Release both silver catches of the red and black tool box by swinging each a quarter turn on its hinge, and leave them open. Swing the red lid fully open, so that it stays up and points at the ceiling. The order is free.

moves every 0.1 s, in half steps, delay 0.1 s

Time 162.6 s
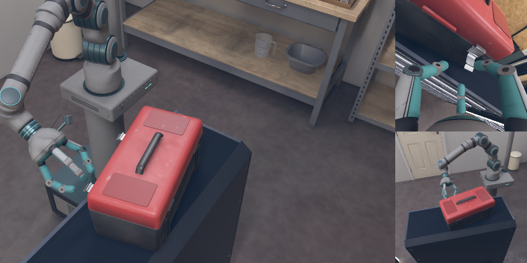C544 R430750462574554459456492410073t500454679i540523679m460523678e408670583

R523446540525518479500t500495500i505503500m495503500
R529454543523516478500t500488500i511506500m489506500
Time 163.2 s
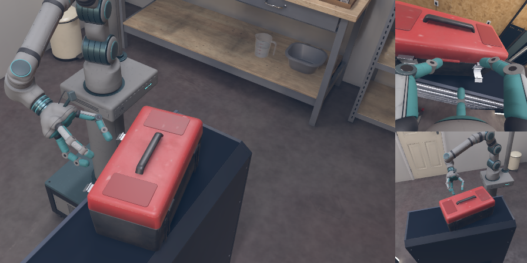C544 R441737475577547457441527424099t500441679i552530679m448530678e413663599

R550486519522516479500
R548492509518512484500
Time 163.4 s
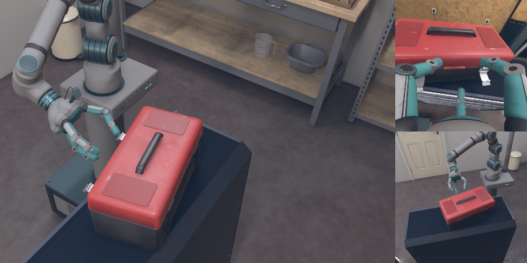C544 R446735477578545456439538430100t500441679i552530679m448530678e414662603

R541496500512508490500
R524500498507504495500
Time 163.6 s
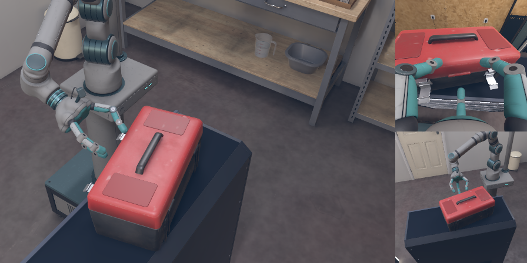C544 R451735477578544456438544435100t500441679i552530679m448530678e415662604

hold
hold
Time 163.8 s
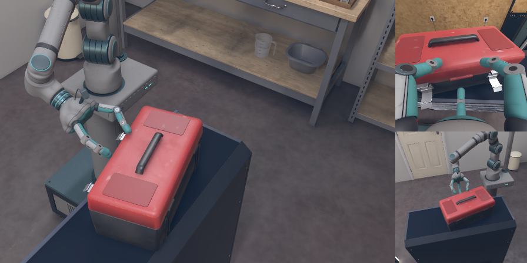C544 R452735477578544456438545435100t500441679i552530679m448530678e416662604

hold
R517498494
R532498489
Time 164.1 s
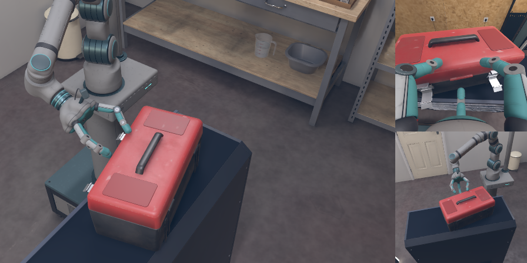C544 R452735477578544456438545435100t500441679i552530679m448530678e416662603

R532498489
R522494493
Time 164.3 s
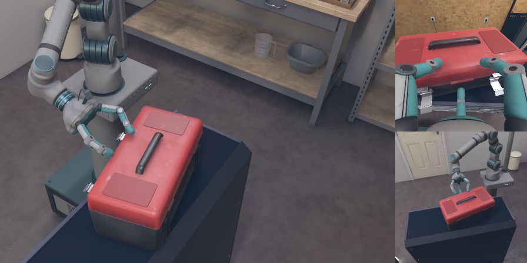C544 R456735476578544456438545435100t500441679i552530679m448530678e416662603

R511484497
R506472500500498500500
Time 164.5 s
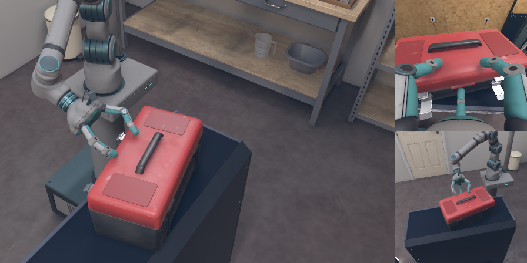C544 R458734475578544456438545435101t500441679i552530679m447531678e417662603

R507454498501496501500m502499500
R511440497501494501500m505497500
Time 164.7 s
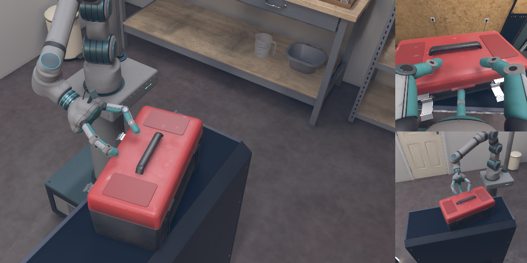C544 R458731475578545457439545435103t500441679i552530679m444533679e417661604

R520430494502494504500m507495500
R528428490505494507500m508494500
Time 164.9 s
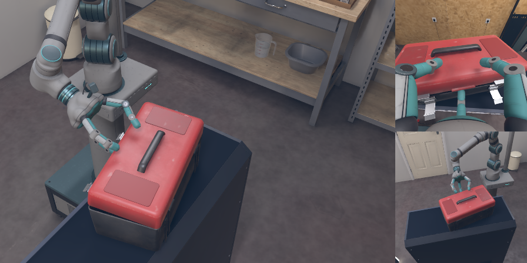C544 R460724475579546459440544434104t500441679i552530679m443534679e417661605

R538426489505492510500m508494500
R543428486506492511500m508494500
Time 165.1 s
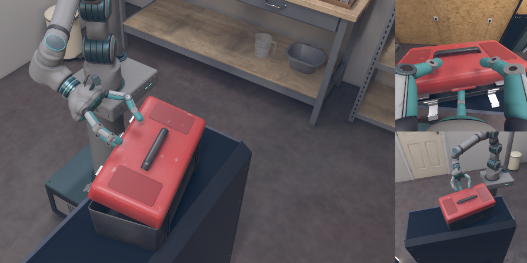C544 R463716474578550462440543433102t500441679i552530679m446532679e418661604

R553432484506492511500
R560436482505492513500
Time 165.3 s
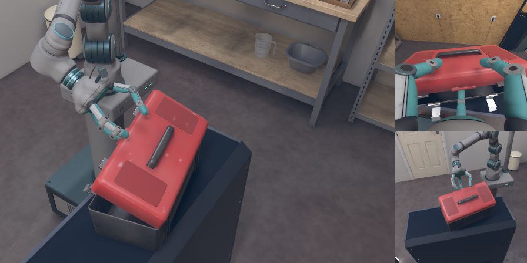C544 R468708473577554466440542432100t500441679i552530679m449530679e419661601

R567444480505492513500
R573452477503492511500m503497499
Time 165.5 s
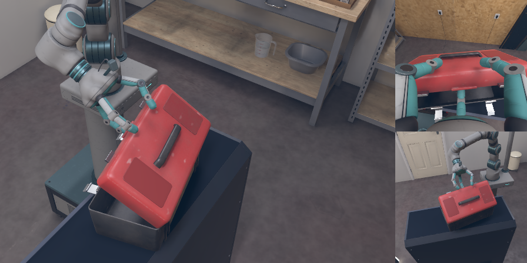C544 R474702471575559469440540431098t500441679i552530679m450529679e421662597

R574462476503494511500
R574468476505498513500m502499499
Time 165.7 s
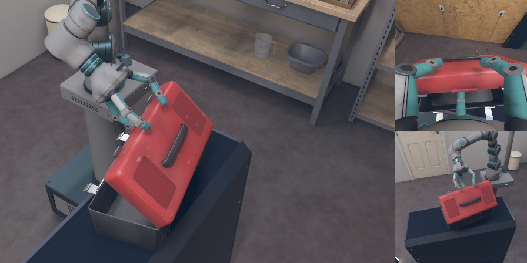C544 R482697468573563472440539430097t500441679i552530679m451527679e424663592

R573478477505500510500m501500499
R570484477503500508500m500501500
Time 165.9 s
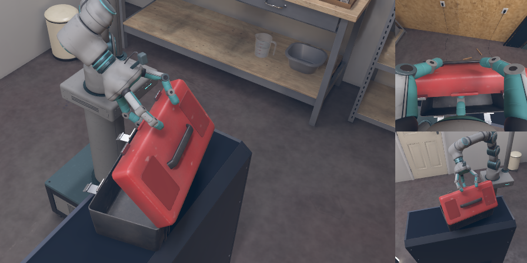C544 R490694466570567474439537430097t500441679i552530679m452527678e428666587

R564492478502500507500m499501500
R562502481502500504500m498501500
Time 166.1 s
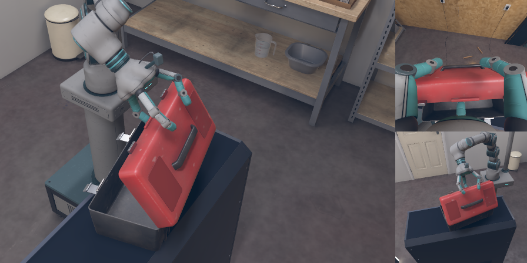C544 R498693463567570475437536431097t500441679i552530679m452528678e432669582

R564522483m497502500
R567534483498500496500
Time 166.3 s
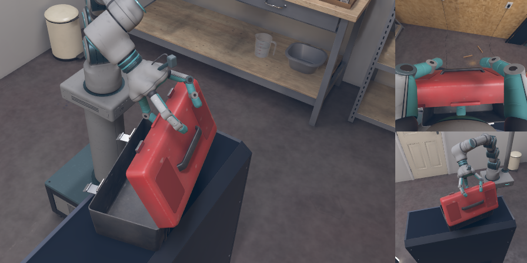C544 R505694462566571476437536431098t500441679i552530679m451528678e436671578

R564534483495500493500
R557526482495502490500
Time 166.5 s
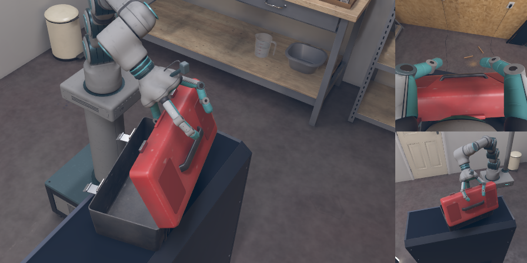C544 R512698460567570476437536431099t500441679i552530679m449529678e438673577

R556524484495502490500
R555528482495500490500
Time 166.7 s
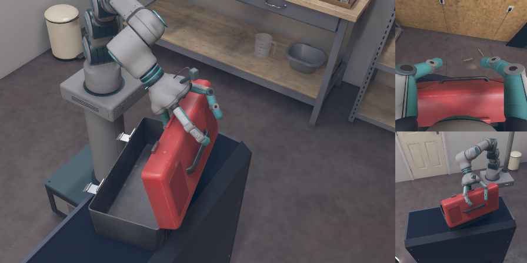C544 R518701458569567474438537431099t500441679i552530679m449529678e440674576

R550526484495500490500
R538524486497500492500i498501499
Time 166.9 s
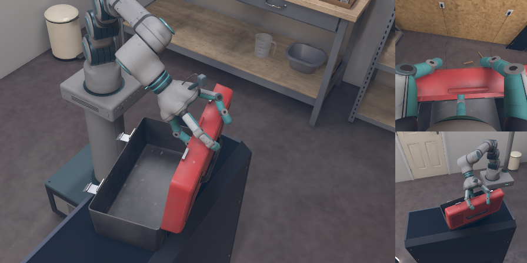C544 R525704456572565474440538430100t500441679i554529679m449529678e442675574

R521514492498500493500i497502499
hold
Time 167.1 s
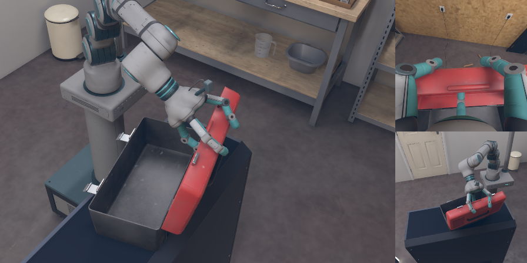C544 R529706455573563473441539429100t500441679i553529679m449529678e443676573

hold
hold
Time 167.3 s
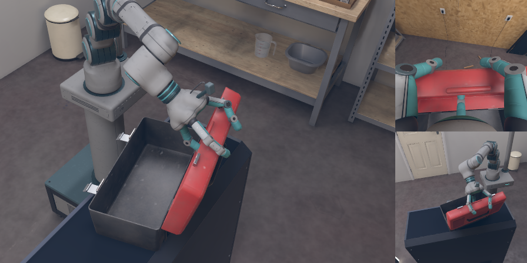C544 R529706455574562473441540429100t500441679i552530678m449529678e442676573

hold
Ri498501500
R500490500t500498500i500502500m498501500
